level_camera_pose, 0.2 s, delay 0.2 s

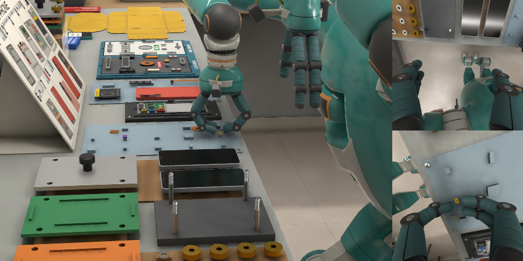R 55 523 1270, 0 100 1, -99 0 11, 13, tips 0 -16 130, 12 14 130, -12 15 131. L 163 326 1000, 0 100 0, -11 0 99, 126, tips 0 75 145, 12 -74 147, -12 -74 147. Base. Camera 526, 0 38 93, 100 -1 0
R514631567500600501401500511013t500500500i500500500m500500500 L541582500500600500489500599126t500500500i500500500m500500500 B500500500

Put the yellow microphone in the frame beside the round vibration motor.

R514631567500600501401500512007t500505500i500495501m500495500
